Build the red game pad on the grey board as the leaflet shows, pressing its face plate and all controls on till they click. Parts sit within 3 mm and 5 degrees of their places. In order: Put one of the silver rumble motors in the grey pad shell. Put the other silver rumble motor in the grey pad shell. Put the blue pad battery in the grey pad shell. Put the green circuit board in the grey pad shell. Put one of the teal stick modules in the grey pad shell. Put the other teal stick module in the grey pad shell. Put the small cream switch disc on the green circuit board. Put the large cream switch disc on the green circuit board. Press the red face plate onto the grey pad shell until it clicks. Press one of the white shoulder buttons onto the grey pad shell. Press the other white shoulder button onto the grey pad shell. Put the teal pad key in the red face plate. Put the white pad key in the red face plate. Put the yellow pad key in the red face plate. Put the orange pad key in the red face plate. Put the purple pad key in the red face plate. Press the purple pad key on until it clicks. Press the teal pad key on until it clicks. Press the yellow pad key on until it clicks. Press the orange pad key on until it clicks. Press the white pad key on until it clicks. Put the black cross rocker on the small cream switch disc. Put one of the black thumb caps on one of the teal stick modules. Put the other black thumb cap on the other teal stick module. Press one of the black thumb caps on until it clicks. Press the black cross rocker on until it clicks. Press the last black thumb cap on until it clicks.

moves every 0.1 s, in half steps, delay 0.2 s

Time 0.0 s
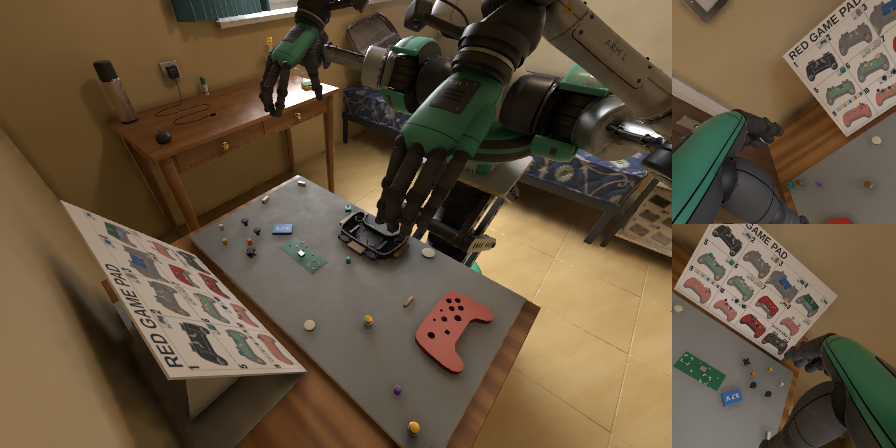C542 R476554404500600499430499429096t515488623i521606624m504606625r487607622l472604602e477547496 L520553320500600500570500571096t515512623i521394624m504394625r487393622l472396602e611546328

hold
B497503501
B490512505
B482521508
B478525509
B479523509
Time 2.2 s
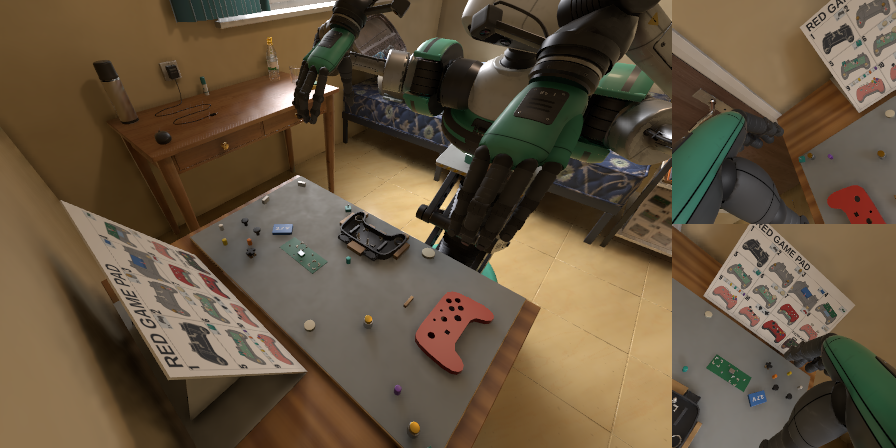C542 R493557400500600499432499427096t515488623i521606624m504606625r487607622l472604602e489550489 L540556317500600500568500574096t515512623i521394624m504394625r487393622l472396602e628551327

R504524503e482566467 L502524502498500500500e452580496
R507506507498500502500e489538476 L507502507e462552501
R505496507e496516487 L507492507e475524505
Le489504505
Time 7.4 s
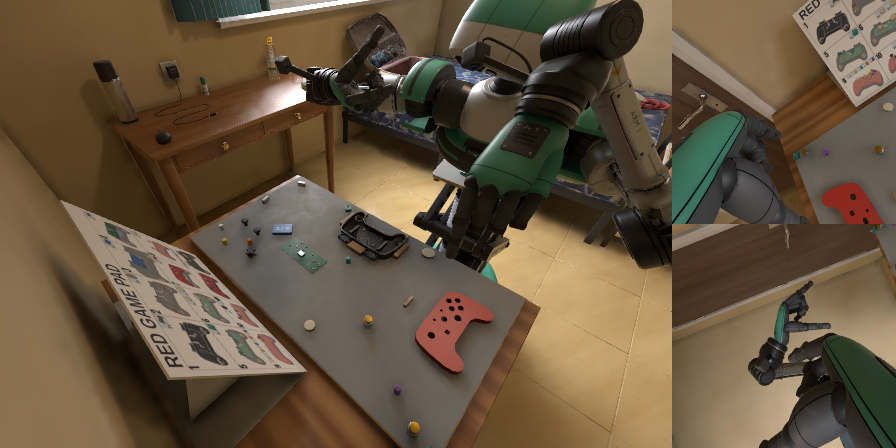C542 R511529380555426461512553416072t515488623i515605624m506544575r491540567l478539559e490579500 L540563317500600500568500574071t515512623i515396624m506456574r490460567l478461560e615575326

R365552468529518387500e500508498
R375574472531516389500
R392600478533514389500
R409620486535514390500
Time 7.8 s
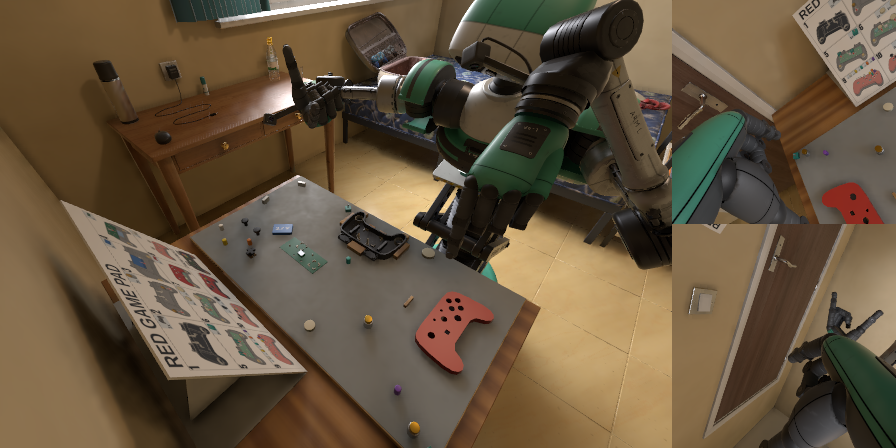C542 R478536372480422440543548423072t515488623i515605624m506544575r491540567l478539559e491580501 L540563317500600500568500574071t515512623i515396624m506456574r490460567l478461560e615575326

R433634491536512392500e500506500
R458640499538512394500
R485644506539508398500
R506634517539508402500
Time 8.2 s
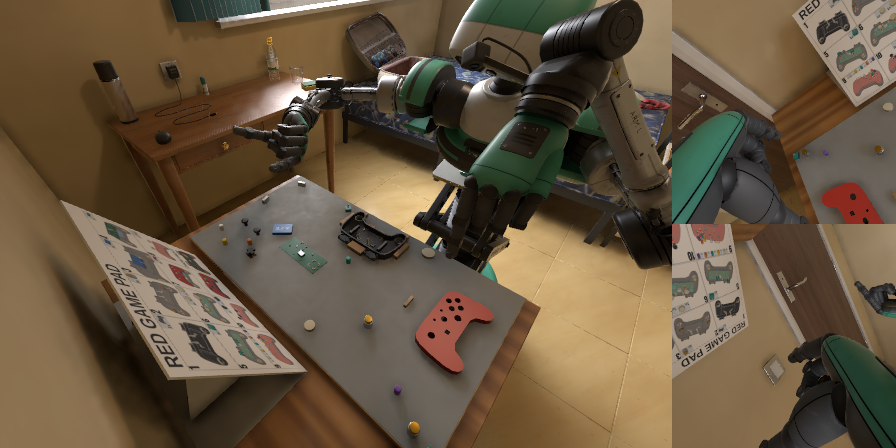C542 R460561368434470431564526428072t515488623i515605624m506544575r491540567l478539559e491581501 L540563317500600500568500574071t515512623i515396624m506456574r490460567l478461560e615575326

R525624525541506404500
R538610535544506411500
R539584543545506421500e497494494
R532558549545504435500e495490491
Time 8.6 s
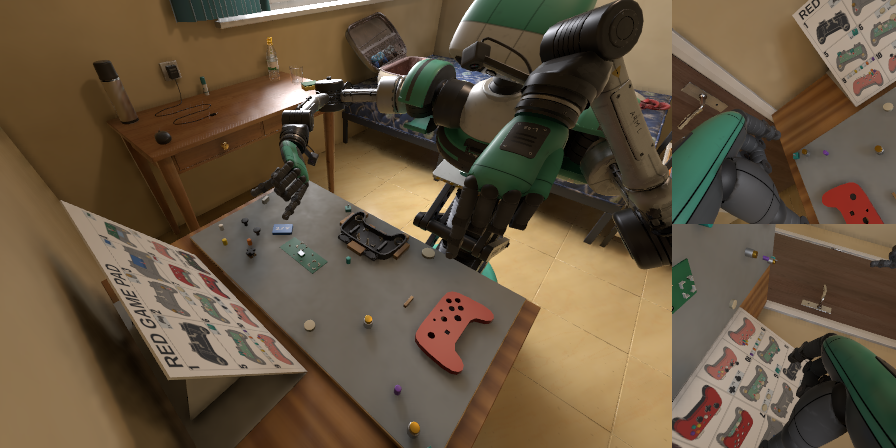C542 R462597373439551440568494427072t515488623i515605624m506544575r491540567l478539559e490583500 L540563317500600500568500574071t515512623i515396624m506456574r490460567l478461560e615575326

R523534553541502451500e495488491
R517520553537502461500e497490496
R511508552534502468500e497486496
R510500550532500474500
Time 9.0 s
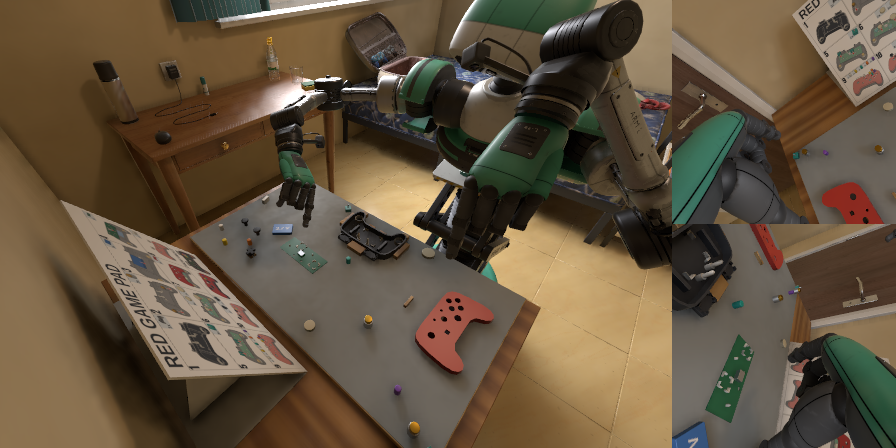C542 R469611385469588464562490422072t515488623i515605624m506544575r491540567l478539559e490581499 L540563317500600500568500574071t515512623i515396624m506456574r490460567l478461560e615575326

R508494545527500477500
R509492541525500479500
R509490538520500482500
R508490531518500486500e498488498
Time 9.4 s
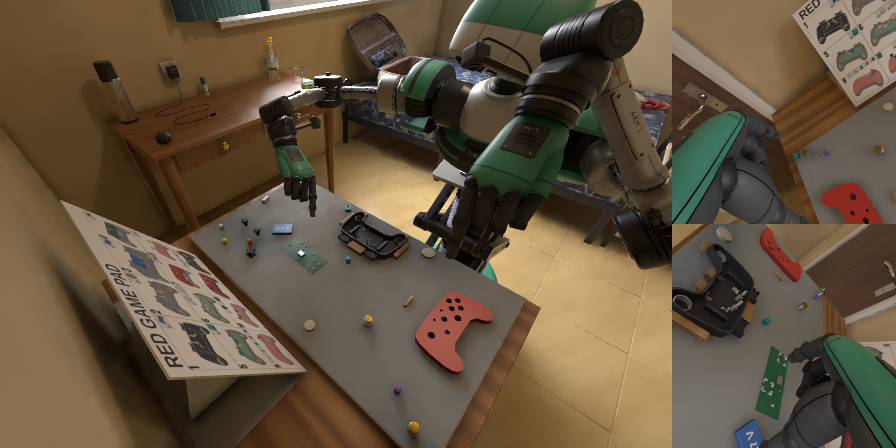C542 R472611396488598485560495420072t515488623i515605624m506544575r491540567l478539559e489579498 L540563317500600500568500574071t515512623i515396624m506456574r490460567l478461560e615575326

R505492525513500490500
R504492519511500491500
R502494514509498493500
R503496508
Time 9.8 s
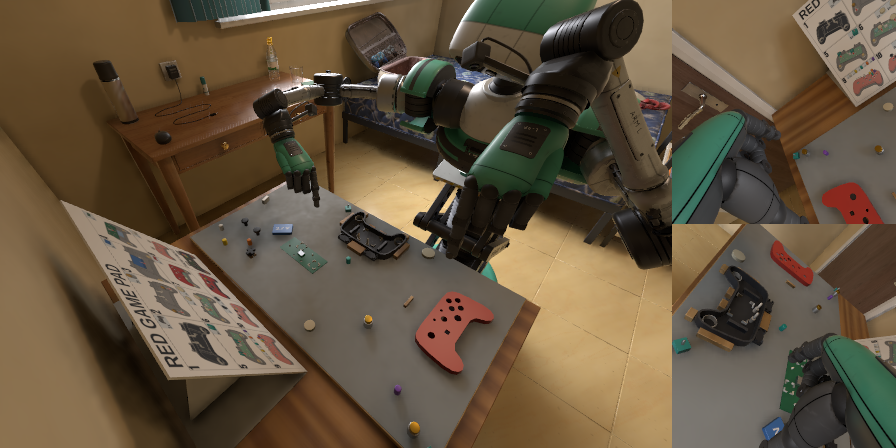C542 R474610403498600497559499420072t515488623i515605624m506544575r491540567l478539559e489577498 L540563317500600500568500574071t515512623i515396624m506456574r490460567l478461560e615575326

R502498502
hold
hold
hold
Rt500505502i500489502 L500512512500518502500t500495501i500505501e523502493
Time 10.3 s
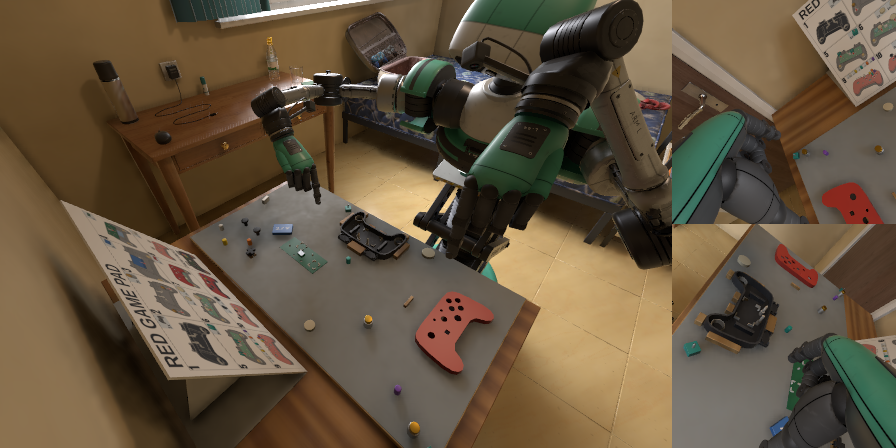C542 R475609405500600500560500420072t515488623i515605624m506544575r491540567l478539559e489577497 L540563317500600500568500574071t515512623i515396624m506456574r490460567l478461560e615575326

Rt500511502i500483502 L501528526500536502500t500489501i500511501e546502486
Rt500511501i500484501 L504546533500548500500t500488501i500512500e552516487
Rt500512500i500489500 L504562535502556500500t500489499i500507499e545540492
Rt500510500i500489500 L501574536502560500500t500490494i500508491
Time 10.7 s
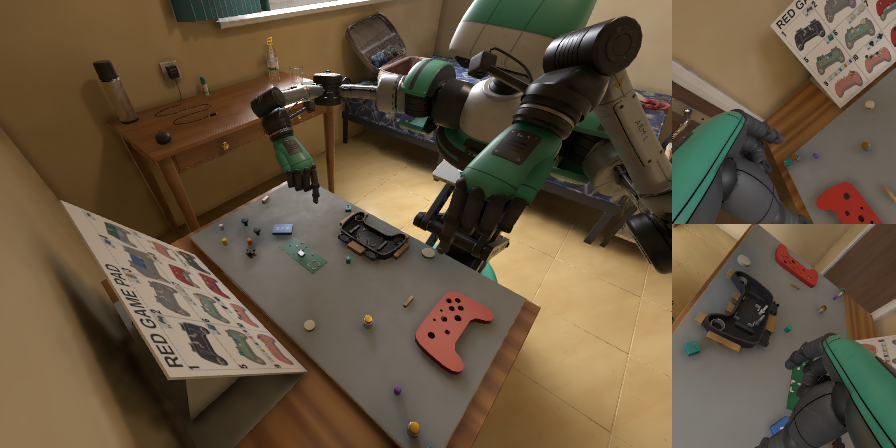C542 R475609405500600500560500420062t515493624i515595626m506544575r491540567l478539559e489577497 L539566320500600500577500564063t515507624i515402626m506456574r490460567l478461560e620575324

Rt500511500i500488500 L501582538502562500500t500488487i500511484
Rt500511500i500489500 L503582539502562502500t501488484i501511483
Rt500510500i500488500 L503584539502562502500t501490488i501509490
Rt500510500i500494500 L503582537500562500500t501488494i501510497
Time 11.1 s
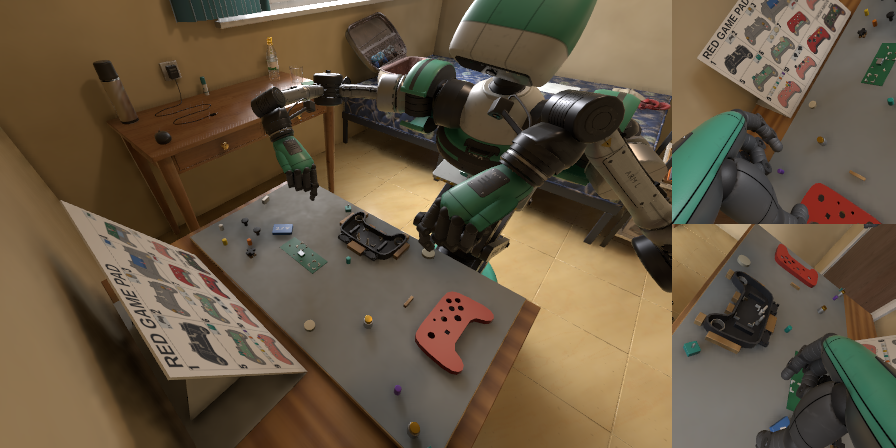C542 R475609405500600500560500420040t515506625i515580626m506544575r491540567l478539559e489577497 L540582328501600500597500526040t516492619i515417618m506456574r490460567l478461560e628585323

Rt500509500i500495500 L501578536500560500500t499496499i500502499r500500499
Rt500509500 L501568536502556500500t501488496i502510496m500500497r500500498l501499498
Rt500508498i501487497m500500499r500500499 L502558534502552500500t500499499i500503500m500500499r500499500l501500500
Rt500501500i500499500m501500500 L502540531500546500500i500503501m500500501
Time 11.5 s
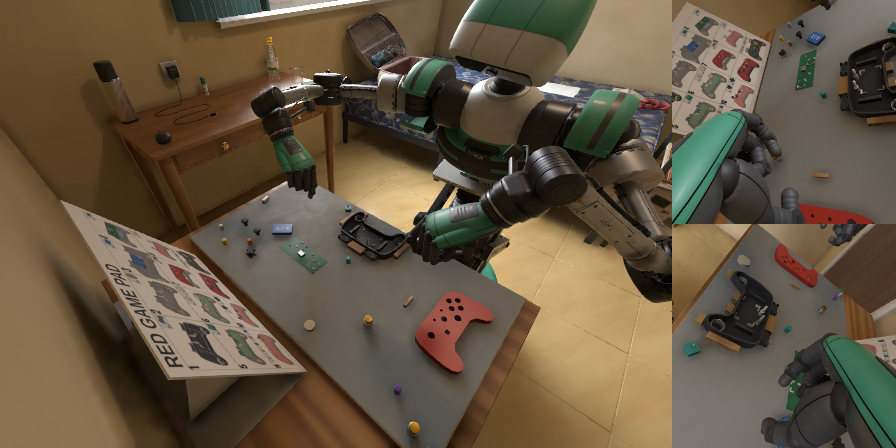C542 R475609405500600500560500420022t515520625i515570626m506544574r491540567l478539559e489577497 L540602337500600500597500474021t516479607i517428607m506456574r490460566l478461559e633596325

Rt500504499i500496499m501500500 L501524524500536500500t500501501m500500502r500500501l500500501
Rt500500501i499506501m500500501 L500510514500520500500t500494499i501507498m500500499r500500499l500500499
Lt500499500i500499500m501500500r500501500l500500501
Lt501500500i500499500m500500501
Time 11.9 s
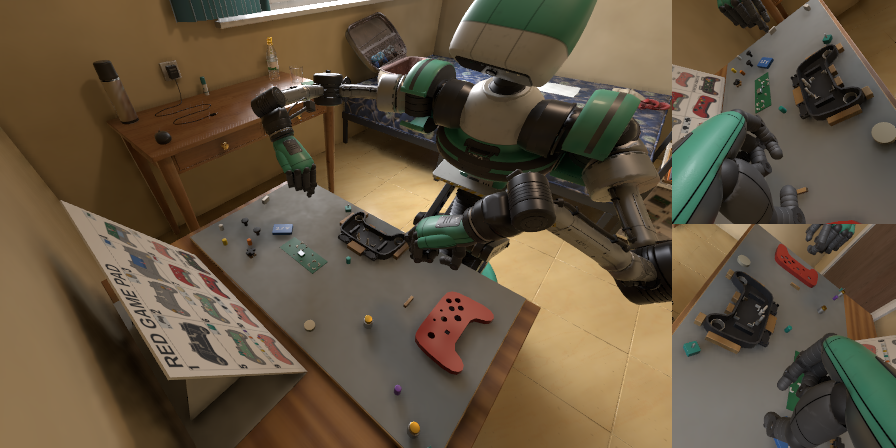C542 R475609405500600500560500420014t515525624i516565625m507544574r491540566l478539559e489577497 L540609343500600500584500446017t517476606i517432608m506456574r490460566l479461559e631601327

Lt500502501m500500501l500500501
L498500500
L489502492500494500500r500499500
L476506483500488500500
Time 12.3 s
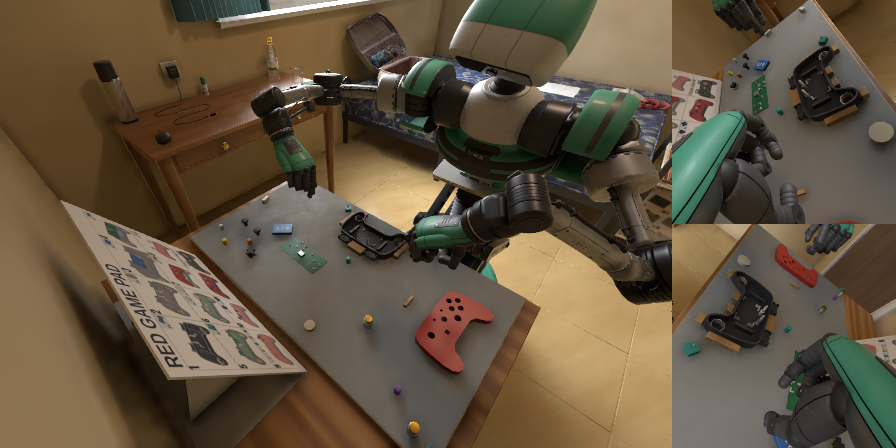C542 R475609405500600500560500420016t515525625i515568625m506544575r491540566l478539559e489577497 L540610343500600500584500445015t517474606i517432607m506456574r490460566l479461560e631602327

L459512474500482500500
L446518465500474500500
L435524457500468502500
L429530454498464502500e465494506
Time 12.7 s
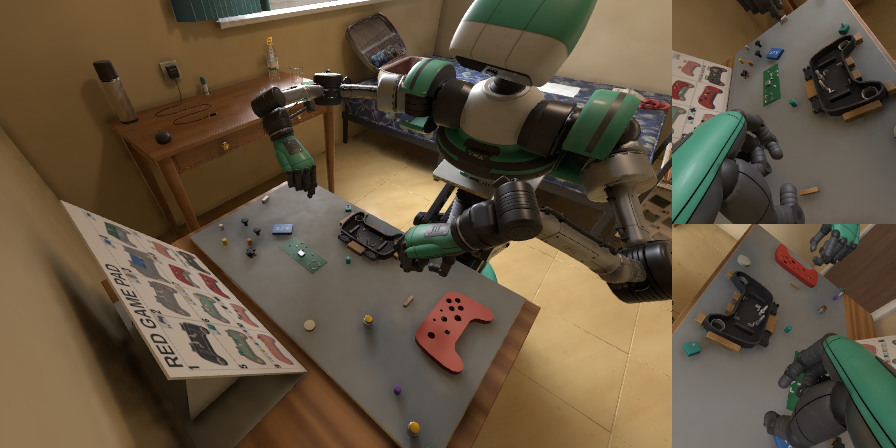C542 R475609405500600500560500420016t515525625i515568625m506544575r491540566l478539559e489577497 L535611340501600500588500452015t517475607i517432607m506456574r490460566l479461560e628602328

L429532454498462502500
L433532457498462502500
L444534464498466502500
L456532470498470502500
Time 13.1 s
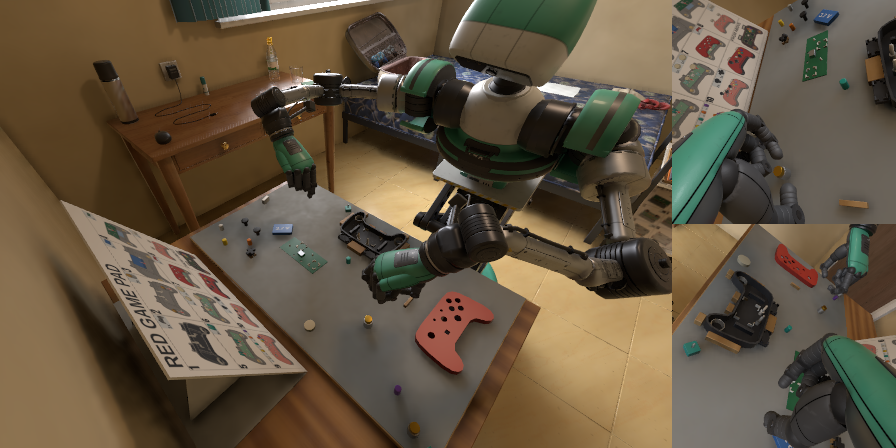C542 R475609405500600500560500420016t515525625i515568625m506544575r491540566l478539559e489577497 L519618329501600500598500480015t517475607i517432607m506456574r490460566l479461560e620601329

L472528480498474502500
L485522490498480502500
L494512497
L498502498
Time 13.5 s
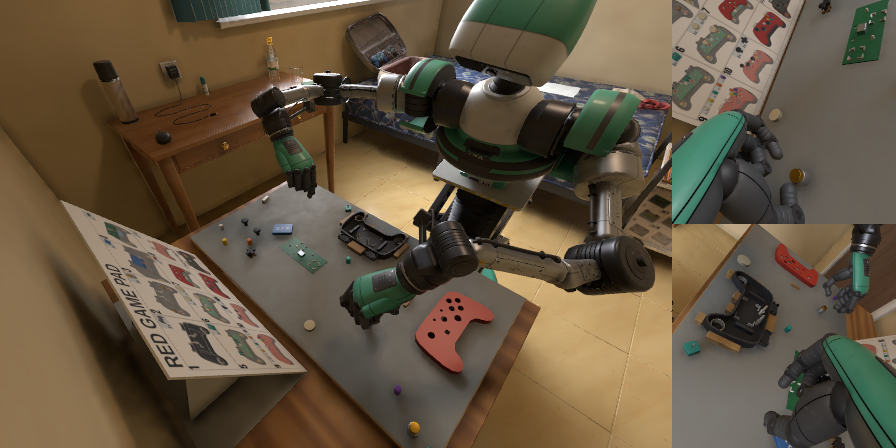C542 R475609405500600500560500420016t515525625i515568625m506544575r491540566l478539559e489577497 L510625323500600500600500501015t517475607i517432607m506456574r490460566l479461560e614601332

hold
L500500500
L500500500500498500500
L502506502
L502512502
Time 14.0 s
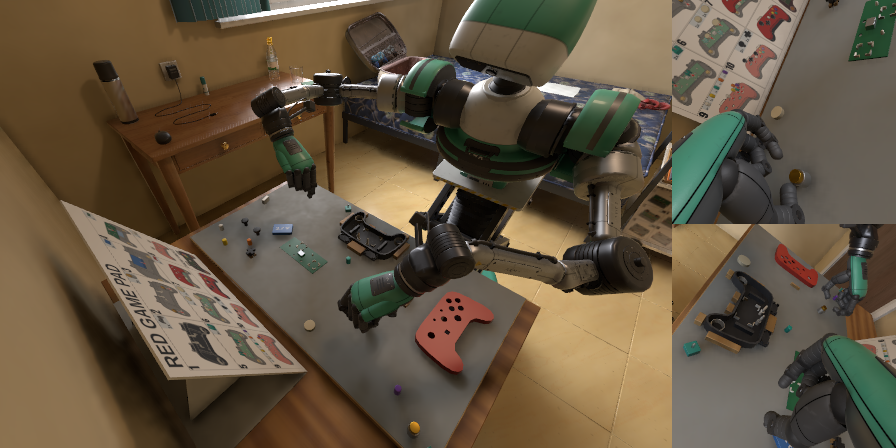C542 R475609405500600500560500420016t515525625i515568625m506544575r491540566l478539559e489577497 L510626322500600499600500503015t517475607i517432607m506456574r490460566l479461560e613602332

L502518500
L502518498
L502516500
L500512500
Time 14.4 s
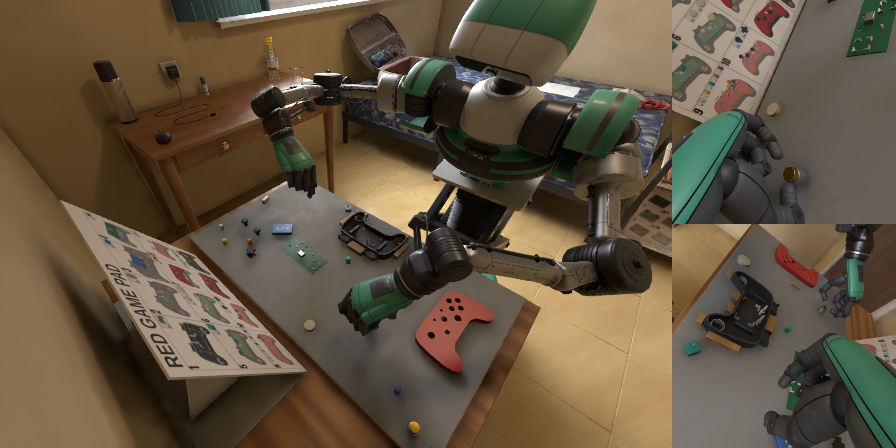C542 R475609405500600500560500420016t515525625i515568625m506544575r491540566l478539559e489577497 L510629323500600499600500504015t517475607i517432607m506456574r490460566l479461560e614603332

L500508500
L500506500
hold
hold
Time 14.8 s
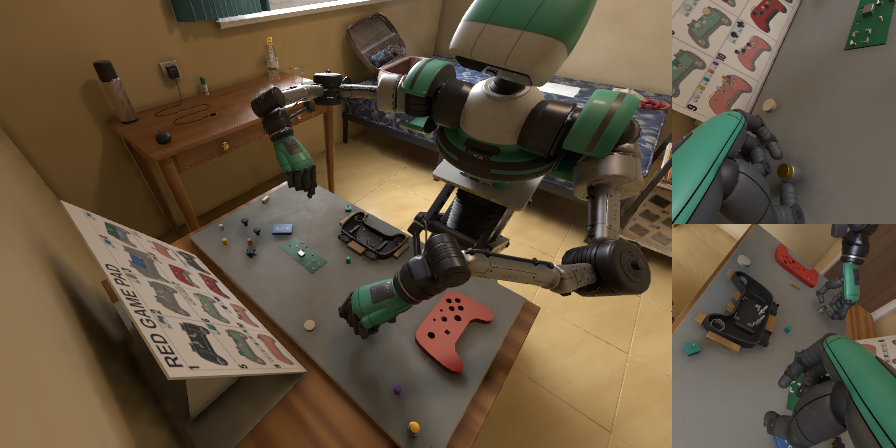C542 R475609405500600500560500420016t515525625i515568625m506544575r491540566l478539559e489577497 L510632323500600499600500504015t517475607i517432607m506456574r490460566l479461560e614605333

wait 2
Lt500497500i500502501
Lt501495500i501505501
hold
Li500506500
Lt500498500i500506500
Li501506500
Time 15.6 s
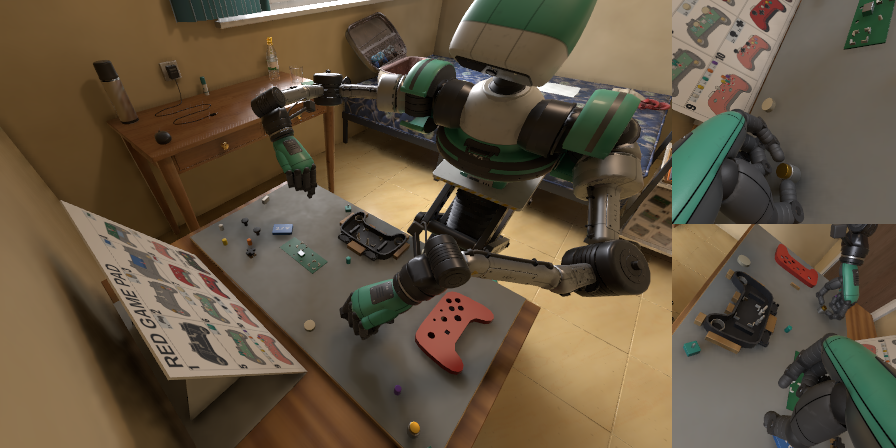C542 R475609405500600500560500420016t515525625i515568625m506544575r491540566l478539559e489577497 L510632323500600499600500504010t517471607i518435608m506457574r490460566l479461560e614605333

Lt500498500i501506500
Lt500499500i500501499
Lt500498498i500503497m500500499r500500499l500500499
Lm500500497r500500497l500500497
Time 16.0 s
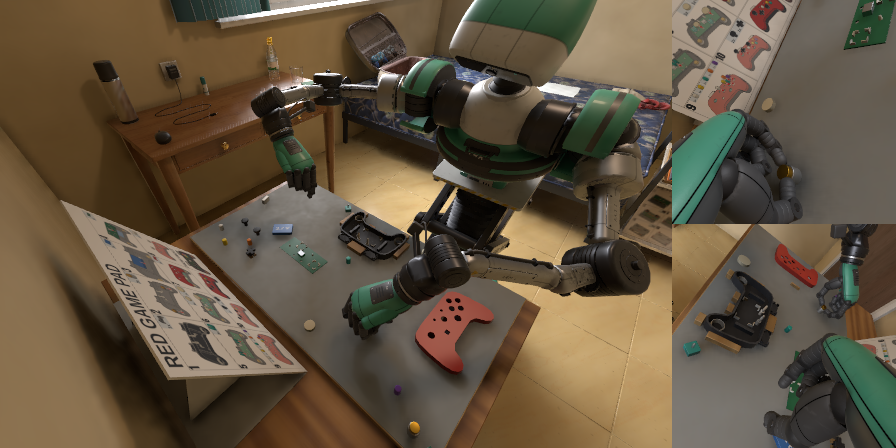C542 R475609405500600500560500420016t515525625i515568625m506544575r491540566l478539559e489577497 L510632323500600499600500504005t518469607i519441609m506457574r490460566l479461560e614605333

Lt500497498i501505498l501500497
L500492502m500500497r500500497
L500482502m500500497r500500497l501499497
L500472500m500500497
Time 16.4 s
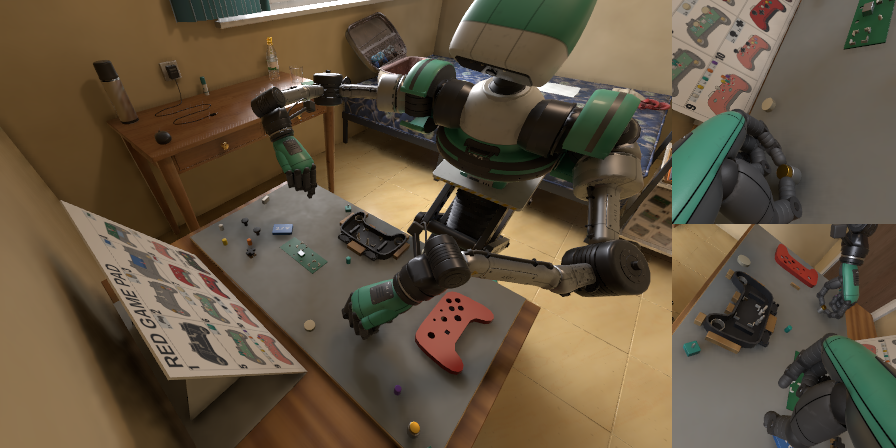C542 R475609405500600500560500420016t515525625i515568625m506544575r491540566l478539559e489577497 L510632323500600499600500504005t518469606i518441608m506456572r490460564l479461558e614605333

L502464500500498500500
L501460508i501506497m500500497r499499498l500499499
L501460520500496500500
L499468552500492500500
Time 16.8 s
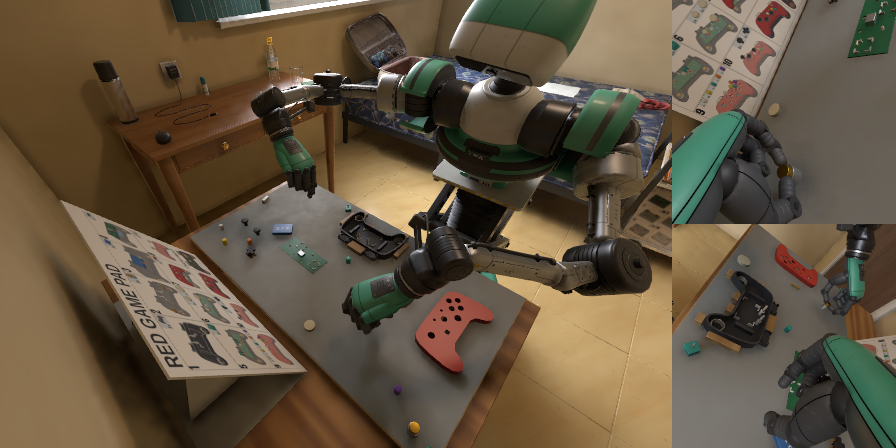C542 R475609405500600500560500420016t515525625i515568625m506544575r491540566l478539559e489577497 L510628323500600499600500504004t518468607i518441609m506456569r491460561l479460555e614603332

L502478581500492500500
L501486599500492500500
L501488603500490500500e485504508
L500494605500492500500
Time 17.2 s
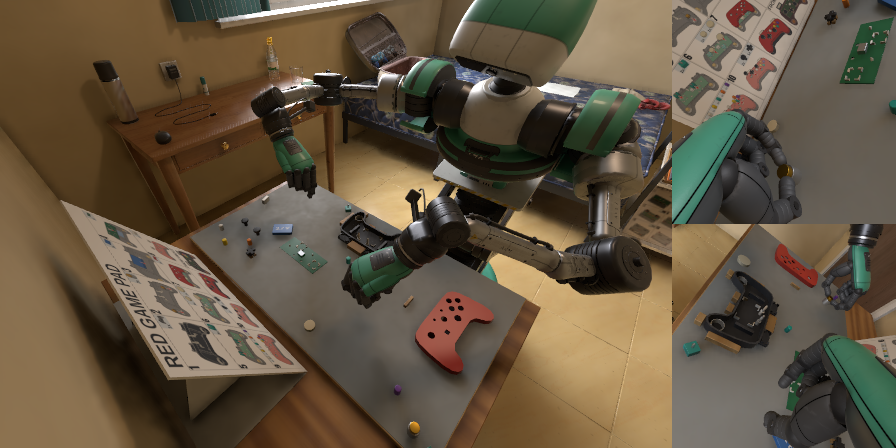C542 R475609405500600500560500420016t515525625i515568625m506544575r491540566l478539559e489577497 L510620333500600499600500509004t518468607i518441609m506456566r490459560l479459554e613602332

L501496603500492500500
L501498603500492498500
L500500605500494498500
L500500605502494500500
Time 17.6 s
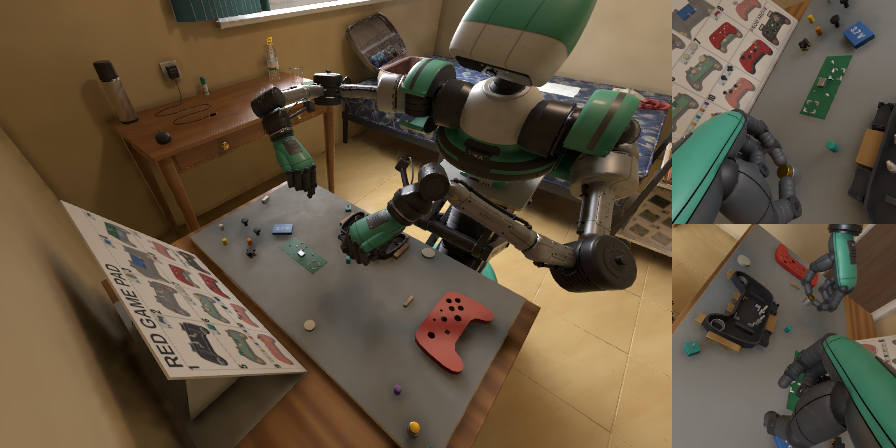C542 R475609405500600500560500420016t515525625i515568625m506544575r491540566l478539559e489577497 L510619356499600499599501516004t518468607i518441609m506456566r490459560l479459554e608604335

L501502603502492500500
L501506603500492500500
L501508601500492500500
L501510587500492500500
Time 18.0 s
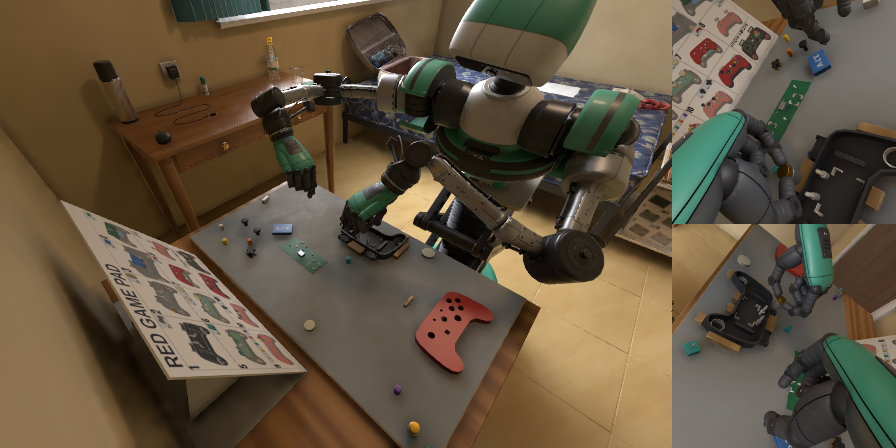C542 R475609405500600500560500420016t515525625i515568625m506544575r491540566l478539559e489577497 L509619376499600500598501521004t518468607i518441609m506456566r490459560l479459554e599606341

L501514569500494500500e468500532
L500518546500494500500
L501518526500494500500
L500516512
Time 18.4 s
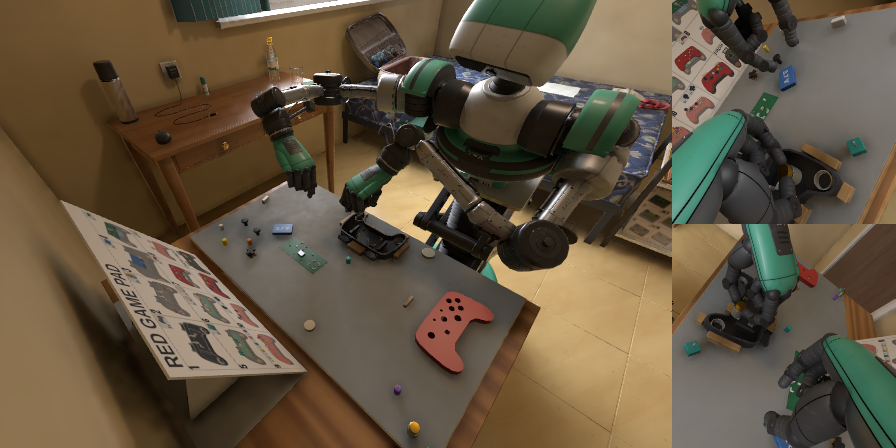C542 R475609405500600500560500420016t515525625i515568625m506544575r491540566l478539559e489577497 L509621398499600500596501527004t518468607i518441609m506456566r490459560l479459554e590607350

L502514502
L500508500
L500502500
hold
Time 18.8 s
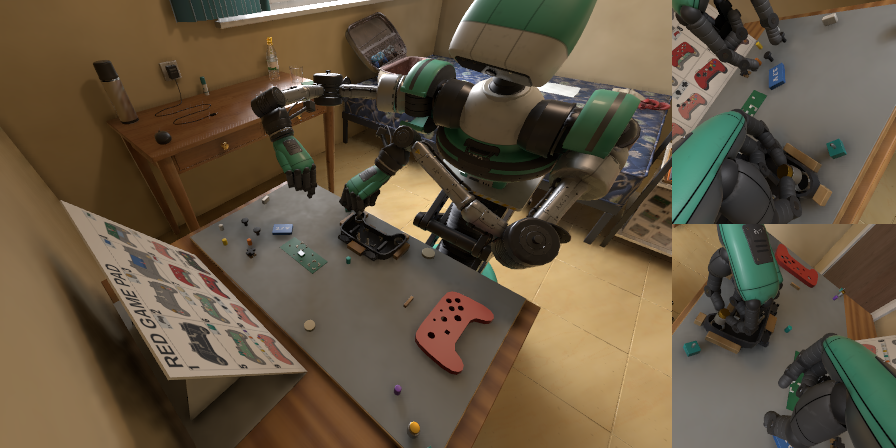C542 R475609405500600500560500420016t515525625i515568625m506544575r491540566l478539559e489577497 L509625401499600499595501530004t518468607i518441609m506456566r490459560l479459554e589608352

hold
L503506496
L505512495
L503510496
L500506500
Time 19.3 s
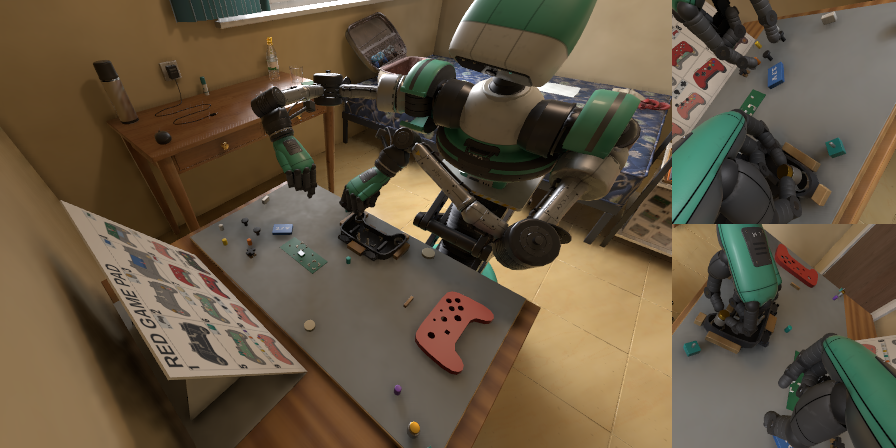C542 R475609405500600500560500420016t515525625i515568625m506544575r491540566l478539559e489577497 L509626401499600499595501530004t518468607i518441609m506456566r490459560l479459554e590609352

L500506502
L502506502
L502506500
L500506500
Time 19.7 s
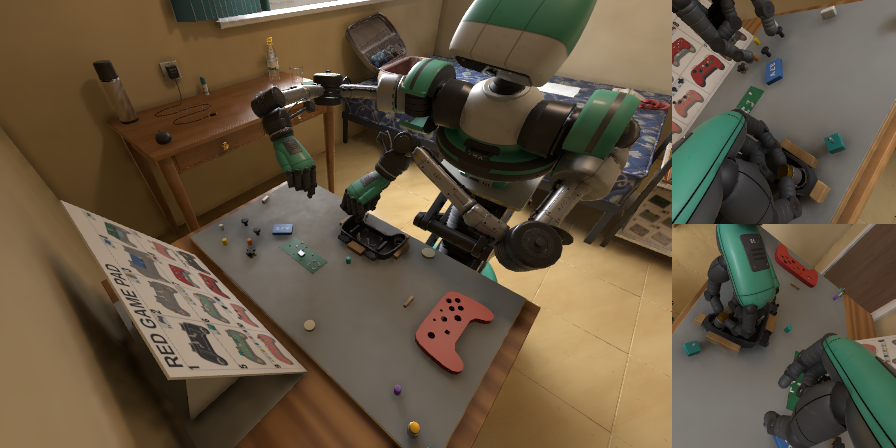C542 R475609405500600500560500420016t515525625i515568625m506544575r491540566l478539559e489577497 L510628401499600499595501530004t518468607i518441609m506456566r490459560l479459554e591610351

L500506500
L500506500
hold
hold
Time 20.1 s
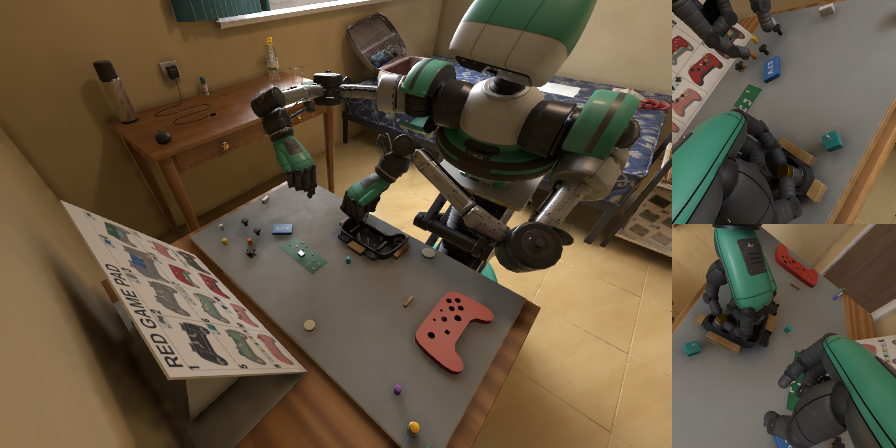C542 R475609405500600500560500420016t515525625i515568625m506544575r491540566l478539559e489577497 L510629401499600500596501530004t518468607i518441609m506456566r490459560l479459554e591610351

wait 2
Lt500498499i501505498
Lt500499499i500502499
Lt500501500i500499500
Lt500502500i500498500
Lt500503500i500497500
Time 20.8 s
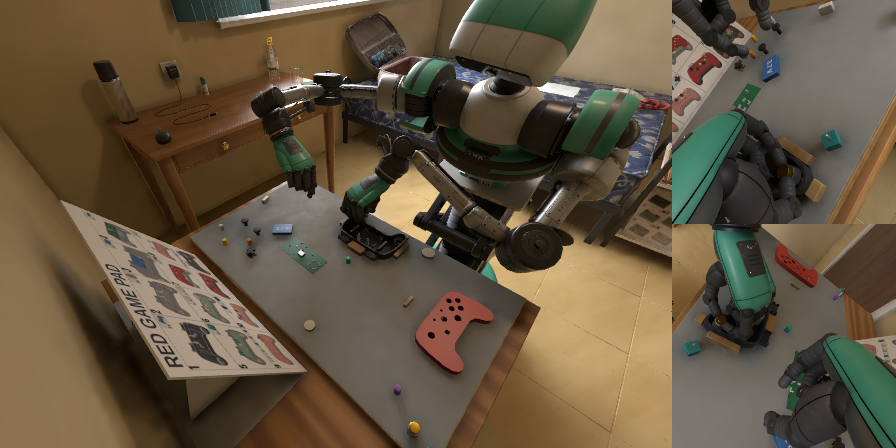C542 R475609405500600500560500420016t515525625i515568625m506544575r491540566l478539559e489577497 L510630401499600499595501530004t518468607i518441609m506456566r490459560l479459554e591610351

Lt500503500i500497500
Li499495499m500500504r500500502l500501502
Lm500500506r500501505l500501504
Li500498499m500500506
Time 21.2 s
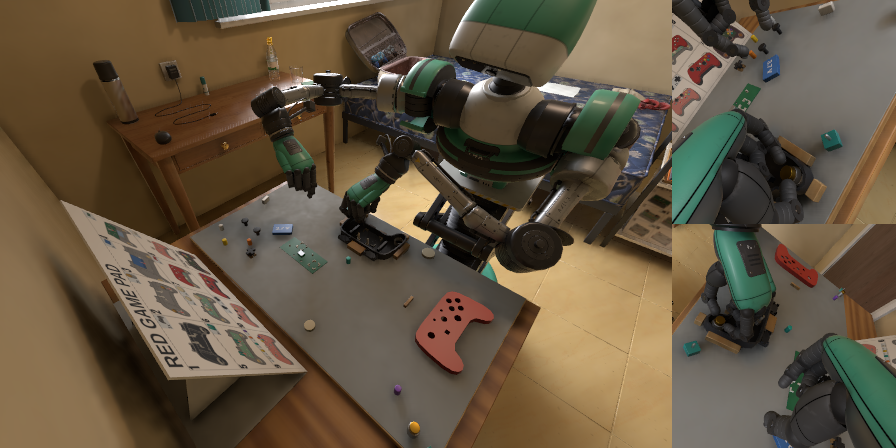C542 R475609405500600500560500420016t515525625i515568625m506544575r491540566l478539559e489577497 L510630401499600499595501530009t518471607i518437609m506456566r490459560l479459554e591610351

Lt500499500m500500504r500501503l501501503
Lr500500502l500500501
L500492500l500500501
L500482498m500500501l500500501
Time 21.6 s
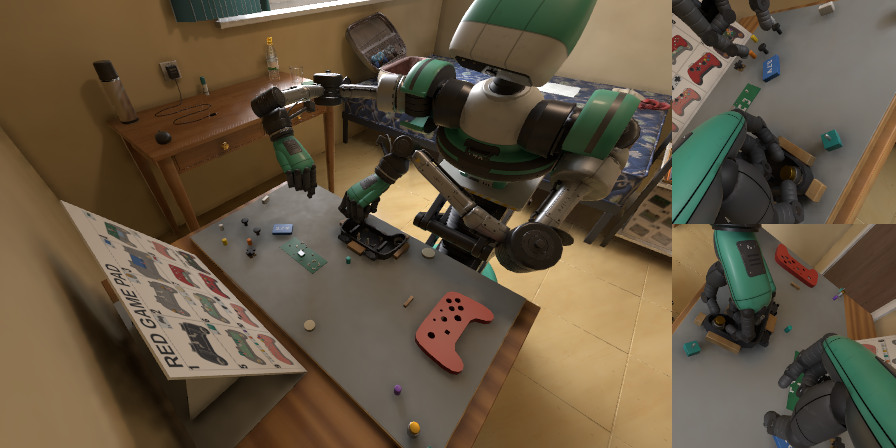C542 R475609405500600500560500420016t515525625i515568625m506544575r491540566l478539559e489577497 L510630401499600499595501530011t518472607i518434608m506457573r490460565l479460558e591610351

L501476490500502500500
L503474476500504500500
L507478448500506500500
L508484422500506500500
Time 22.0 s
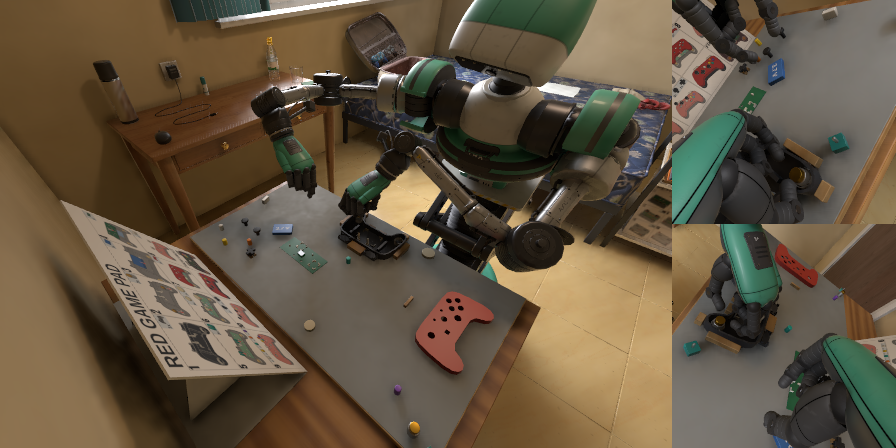C542 R475609405500600500560500420016t515525625i515568625m506544575r491540566l478539559e489577497 L510626399499600499596501529010t518471607i518434608m506457574r490460566l478461559e591609351

L510488407500506500500e551490452
L511490399502506500500
L511492397502506500500
L511494397500506498500
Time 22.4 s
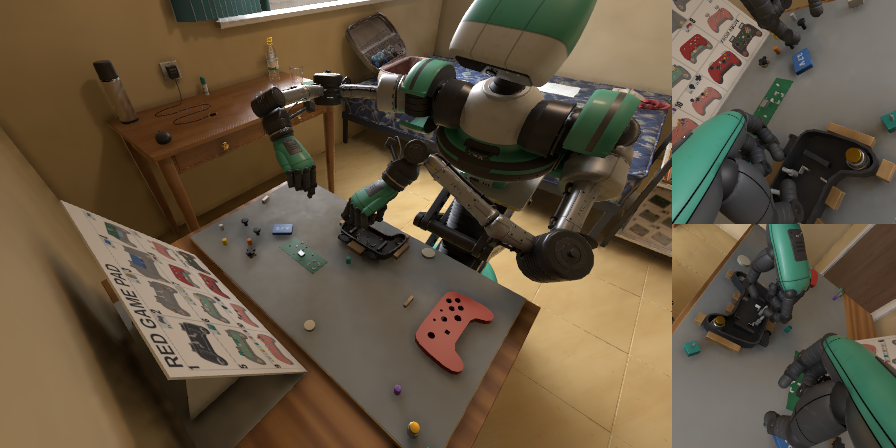C542 R475609405500600500560500420016t515525625i515568625m506544575r491540566l478539559e489577497 L511623384499600499597501525010t518471607i518434608m506457574r490460566l478461559e599608343

L509496396
L509496396500504500500
L512498395500506500500
L512498395500506500500
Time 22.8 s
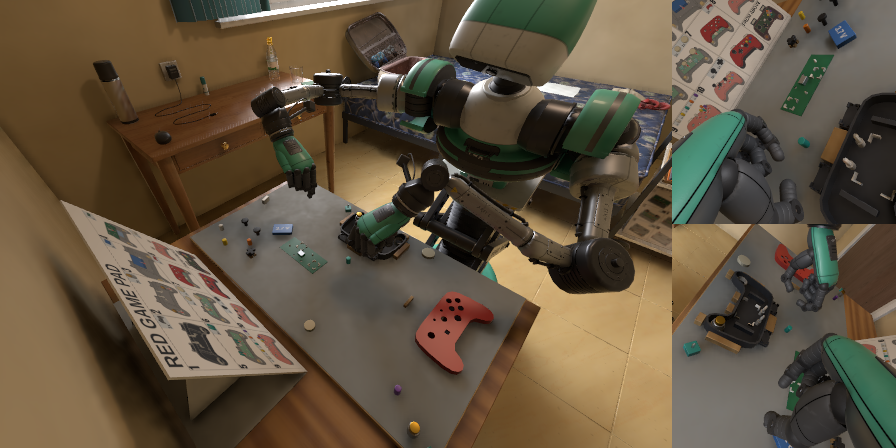C542 R475609405500600500560500420016t515525625i515568625m506544575r491540566l478539559e489577497 L514622359500600500598500521010t518471607i518434608m506457574r490460566l478461559e610606335

L511498397500506500500
L511500397
L511500397500504502500e524482485
L509500396500506500500
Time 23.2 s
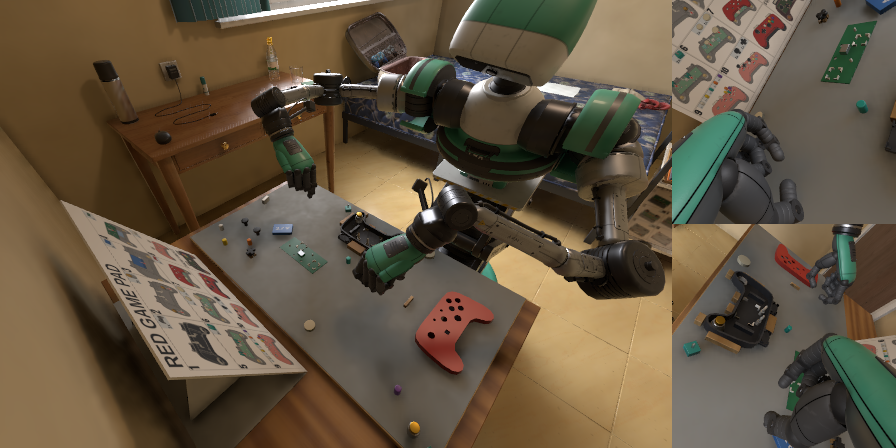C542 R475609405500600500560500420016t515525625i515568625m506544575r491540566l478539559e489577497 L517622336500600500599500516010t518471607i518434608m506457574r490460566l478461559e619604331

L510500394498506500500
L511502397498504500500
L511502397500504500500
L511504397500506502500
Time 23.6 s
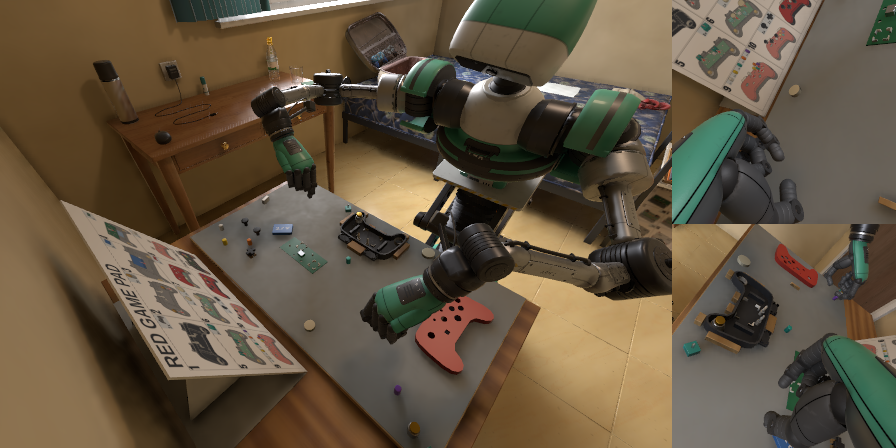C542 R475609405500600500560500420016t515525625i515568625m506544575r491540566l478539559e489577497 L519622313500600500599500512010t518471607i518434608m506457574r490460566l478461559e622600329

L511506399498506502500
L508506404498506500500
L506508422
L506508442498504500500
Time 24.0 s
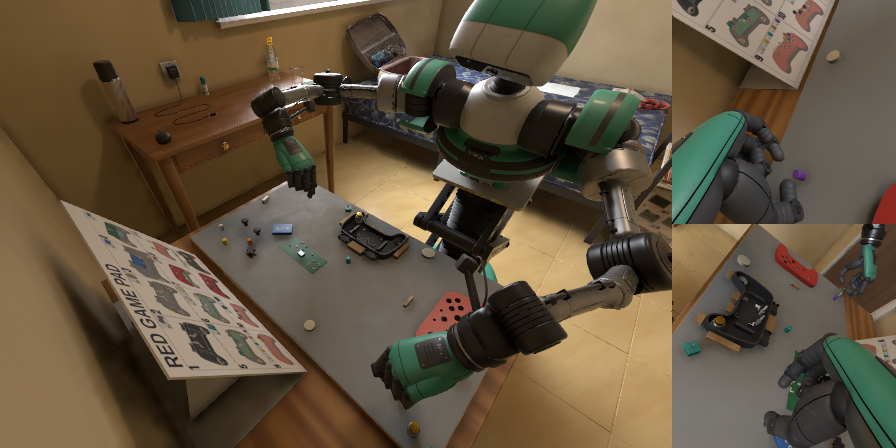C542 R475609405500600500560500420016t515525625i515568625m506544575r491540566l478539559e489577497 L522623291500600501600500507010t518471607i518434608m506457574r490460566l478461559e618596328

L505510462498504500500
L503510476498504500500
L502506488
hold
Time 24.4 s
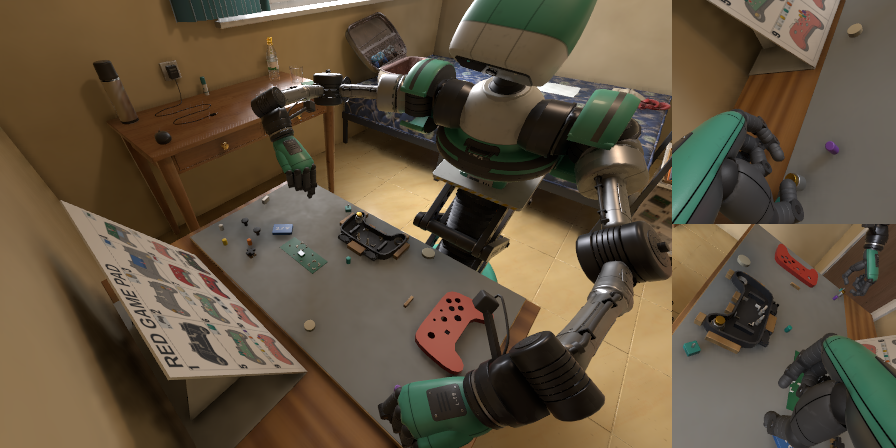C542 R475609405500600500560500420016t515525625i515568625m506544575r491540566l478539559e489577497 L523626279501600501600499504010t518471607i518434608m506457574r490460566l478461559e611591329

hold
L500502500t499503500i499498500
L500504500
L500508500
L502510500
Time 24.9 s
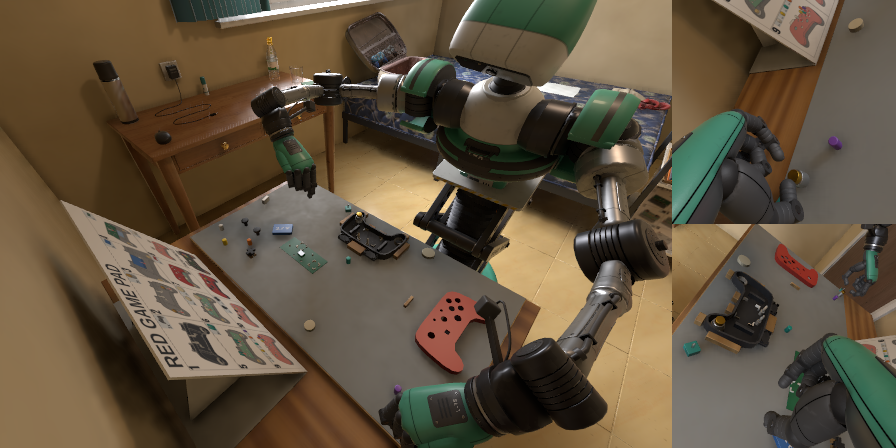C542 R475609405500600500560500420016t515525625i515568625m506544575r491540566l478539559e489577497 L524626278501600500600499503011t518471607i518434608m506457574r490460566l478461559e610590329

L502512502
L500514500
L500514500
L500514500
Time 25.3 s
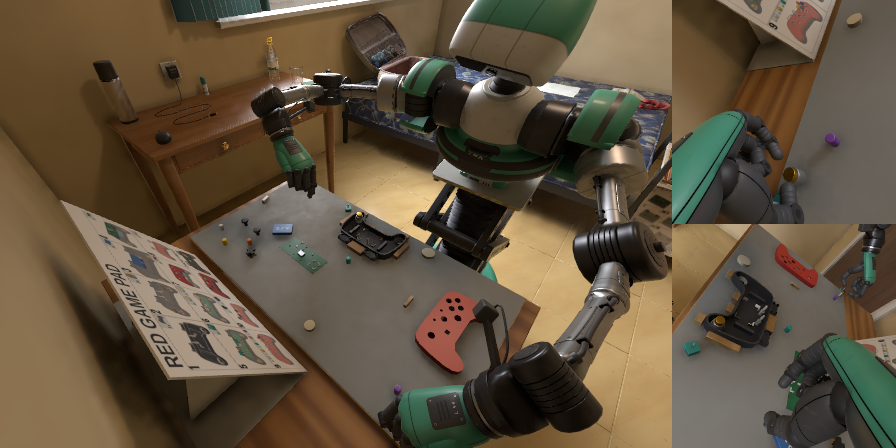C542 R475609405500600500560500420016t515525625i515568625m506544575r491540566l478539559e489577497 L524629278501600500600499503014t517474607i517432608m506457574r490460566l478461559e610591329

L500510500
L500508502
hold
L502500500
